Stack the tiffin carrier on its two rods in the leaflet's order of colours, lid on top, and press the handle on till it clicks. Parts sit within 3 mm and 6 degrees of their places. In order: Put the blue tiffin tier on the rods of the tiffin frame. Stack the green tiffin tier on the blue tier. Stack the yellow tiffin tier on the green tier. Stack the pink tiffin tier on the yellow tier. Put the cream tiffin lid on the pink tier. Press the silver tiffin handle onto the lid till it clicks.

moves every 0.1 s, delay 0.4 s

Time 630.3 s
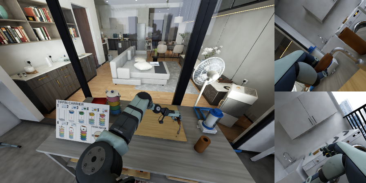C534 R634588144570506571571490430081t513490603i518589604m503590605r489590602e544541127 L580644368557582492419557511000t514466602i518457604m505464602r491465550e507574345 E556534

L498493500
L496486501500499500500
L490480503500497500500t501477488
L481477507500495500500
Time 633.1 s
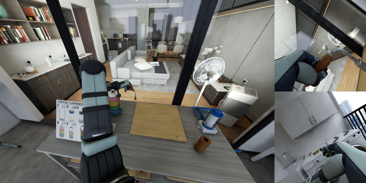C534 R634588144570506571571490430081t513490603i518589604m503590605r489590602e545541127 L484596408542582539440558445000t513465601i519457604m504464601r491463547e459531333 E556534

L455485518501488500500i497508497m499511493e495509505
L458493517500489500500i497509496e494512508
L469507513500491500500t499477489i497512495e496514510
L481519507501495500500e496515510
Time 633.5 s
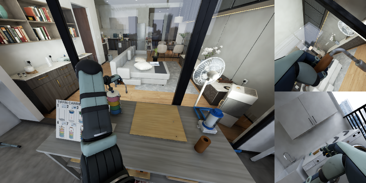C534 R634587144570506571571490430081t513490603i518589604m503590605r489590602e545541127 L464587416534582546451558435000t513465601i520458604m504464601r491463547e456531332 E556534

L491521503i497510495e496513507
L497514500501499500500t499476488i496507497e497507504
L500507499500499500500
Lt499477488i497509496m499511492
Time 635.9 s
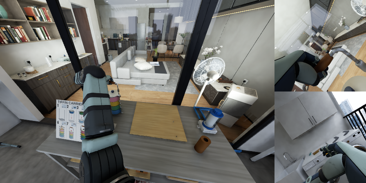C534 R634587144570506571571490430081t513490603i518589604m503590605r489590602e545541127 L445594423521584549467554422000t513465602i521457605m504464602r491463547e457537337 E556534

L500502499499500500500
L500504499
L499505499
L499505500
L500505500t500478489i496510495
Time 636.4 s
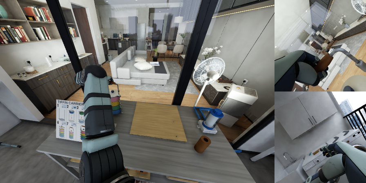C534 R634587144570506571571490430081t513490603i518589604m503590605r489590602e545541127 L445595423520585549467553422000t513465602i521457605m504464602r491463547e458537337 E556534

L500504499
hold
L500500499
L500500499
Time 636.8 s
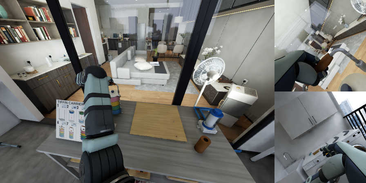C534 R634588144570506571571490430081t513490603i518589604m503590605r489590602e545541127 L445597424520585548467552421000t513465602i521457605m504464602r491463547e458538338 E556534

hold
hold
L500502500
L500506500i496509496m499512491
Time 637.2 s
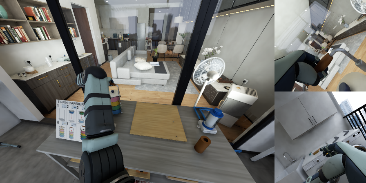C534 R634587144570506571571490430081t513490603i518589604m503590605r489590602e545541127 L445598423520585548467552421000t513465602i521458604m504464602r491463547e458538338 E556534

L500508500
L500509501
L500510501i497511495
L500514502
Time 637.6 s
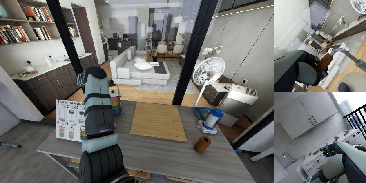C534 R634588144570506571571490430081t513490603i518589604m503590605r489590602e545541127 L445599424520585548467552421000t513465602i521458604m504464602r491463547e457539338 E556534

L500517503
L500519503499499499500t504475486i496513493m499509494
hold
hold
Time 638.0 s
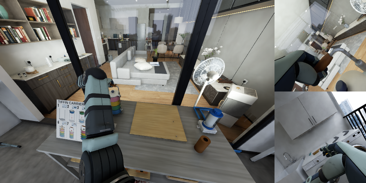C534 R634588144570506571571490430081t513490603i518589604m503590605r489590602e545541128 L446601425520585549467553422000t513465602i520457604m504465601r491463547e457540340 E556534

L500515503
L499511502
L499507501
L499503500
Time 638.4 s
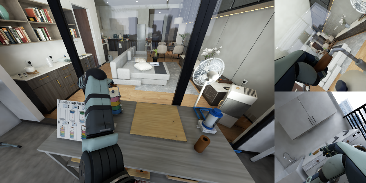C534 R634588144570506571571490430081t513490603i518589604m503590605r489590602e545541129 L446601425519584551467555423000t513464601i520458604m504464602r491463547e457541342 E556534

L499500500
L499498499
L499497499
hold
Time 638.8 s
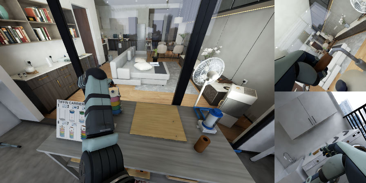C534 R634588144570506571571490430081t513490603i518589604m503590605r489590602e545541128 L445601425519584550467554422000t513464601i520458603m505464602r491463547e457540340 E556534

hold
Lt502481491i497509496m499507496
L500498499t501493498i499503499m500503499
Lt500501500i500499500m500500499
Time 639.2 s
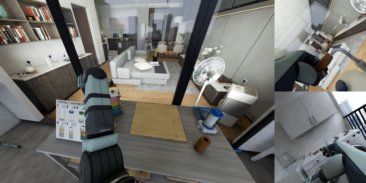C534 R634587144570506571571490430081t513490603i518589604m503590605r489590602e544541127 L445601423519585549467553422000t513464601i520458603m505464602r491463547e457539339 E556534

Lm500500499
Lm499500499
Lt499500499i500499500m500499500
Lt499502500i500497500m500497500
L499499499t498508501i501491501m500488502r500501502
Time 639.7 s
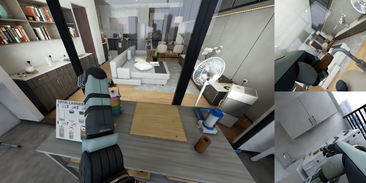C534 R634587144570506571571490430081t513490603i518589604m503590605r489590602e545541127 L445601423520585549468553422000t514467602i520456604m505463602r491463547e457540339 E556534

Lt498515502i500487501m501478502r500502505
Lt499516502i500486501m500479502r500502505
Lt500515502i499487501m500483502r500502506
Lt500513501i499488501m500488502
Lt500511500i500489500m500490501r500500502
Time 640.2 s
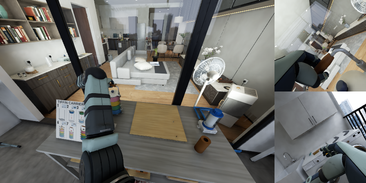C534 R634587144570506571571490430081t513490603i518589604m503590605r489590602e545541127 L445600424520585549468553422006t513472602i521451604m505455603r491464548e457540339 E556534

Lt500507500m500493500r500500502
Lt500503500i500496500r500500503
Lt500499500
hold
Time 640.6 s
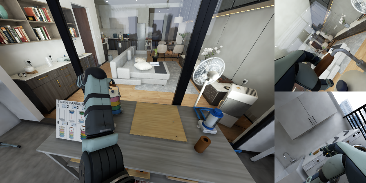C534 R634588144570506571571490430081t513490603i518589604m503590605r489590602e545541127 L445600423520585549468553422043t513490605i520434606m505434606r491466554e457540339 E556534

Lt500499500
hold
L500502501
hold
hold
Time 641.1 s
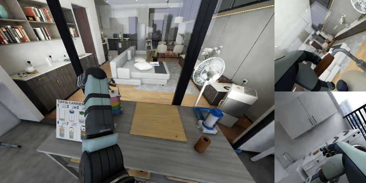C534 R634588144570506571571490430081t513490603i518589604m503590605r489590602e545541127 L445600424520585550468553422052t512493605i520428606m505428605r491467555e457539339 E556534

hold
Lr501499502
L500501500
L499495497
L497487493r500499501
L495478487r499500499
L495473481
L498470473
L501470467
L504472464
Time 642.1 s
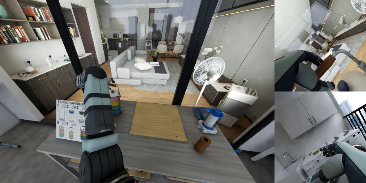C534 R634587144570506571571490430081t513490603i518589604m503590605r489590602e545541127 L445599422520585549468553422052t512493605i520428606m505428605r492466557e458538338 E556534

L506476465e511476477
L505482472499501500500e505479477
L503488481e502486483
L501494491
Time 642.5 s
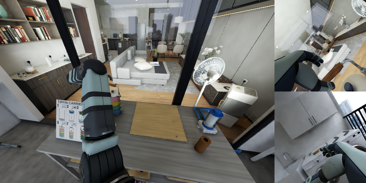C534 R634587144570506571571490430081t513490603i518589604m503590605r489590602e545541127 L444586412520585550468553422052t512493605i520428606m505428605r491466556e461529332 E556534

hold
hold
hold
hold
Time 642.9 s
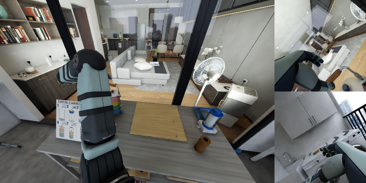C534 R634587144570506571571490430081t513490603i518589604m503590605r489590602e544540127 L446578400520585549468553422052t512493605i520428606m505428605r491466556e464520324 E556534

hold
hold
hold
hold
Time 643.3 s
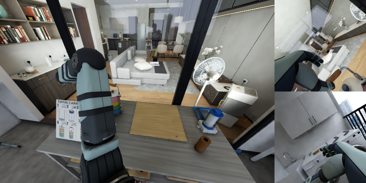C534 R634587144570506571571490430081t513490603i518589604m503590605r489590602e544540127 L446577400520585549467553422052t512493605i520428606m505428605r491466556e464520323 E556534

hold
hold
hold
hold
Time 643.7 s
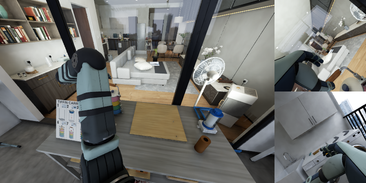C534 R634587144570506571571490430081t513490603i518589604m503590605r489590602e544540127 L446577400520585549467553422052t512493605i520428606m505428605r491466556e464520323 E556534

hold
hold
hold
hold
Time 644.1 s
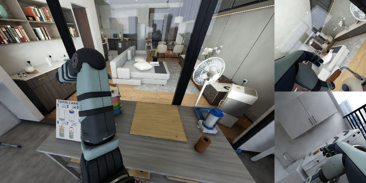C534 R634587144570506571571490430081t513490603i518589604m503590605r489590602e544540127 L446577400520585549467553422052t512493605i520428606m505428605r491466556e464520323 E556534

done
